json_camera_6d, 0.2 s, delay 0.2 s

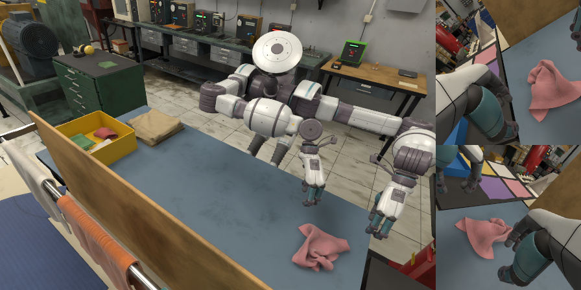R 347 193 878, -5 79 61, -6 61 -79, 44, tips 21 26 153, 30 90 155, 6 90 155. L 545 278 798, -6 79 61, 48 -52 71, 43, tips 21 -26 153, 30 -90 155, 6 -90 154. Base. Camera 825, 5 -79 -61
{"right": {"position": [0.347, 0.193, 0.878], "rotation": [0.997, 0.071, -0.016, -0.056, 0.607, -0.793], "gripper": 0.044, "thumb": [0.021, 0.026, 0.153], "index": [0.030, 0.090, 0.155], "middle": [0.006, 0.090, 0.155]}, "left": {"position": [0.545, 0.278, 0.798], "rotation": [-0.873, -0.336, 0.353, 0.484, -0.516, 0.707], "gripper": 0.043, "thumb": [0.021, -0.026, 0.153], "index": [0.030, -0.090, 0.155], "middle": [0.006, -0.090, 0.154]}, "base": [0.000, 0.000, 0.000]}

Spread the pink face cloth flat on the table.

{"right": {"position": [0.353, 0.215, 0.867], "rotation": [0.980, -0.088, 0.181, 0.198, 0.578, -0.791], "gripper": 0.044, "thumb": [0.021, 0.026, 0.154], "index": [0.030, 0.090, 0.155], "middle": [0.006, 0.090, 0.154]}, "left": {"position": [0.543, 0.282, 0.801], "rotation": [-0.847, -0.357, 0.395, 0.529, -0.483, 0.698], "gripper": 0.044, "thumb": [0.021, -0.026, 0.153], "index": [0.030, -0.089, 0.155], "middle": [0.006, -0.090, 0.154]}, "base": [0.000, 0.000, 0.000]}
